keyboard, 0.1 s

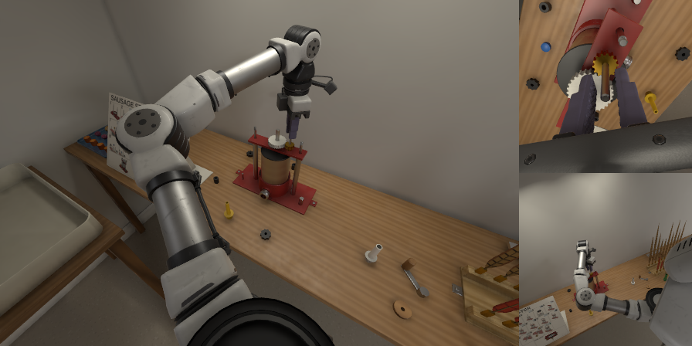R 93 349 522, 1 100 0, 16 0 -99, 20. Base. Camera 617, 0 70 71, 100 0 0

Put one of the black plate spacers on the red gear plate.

> r9
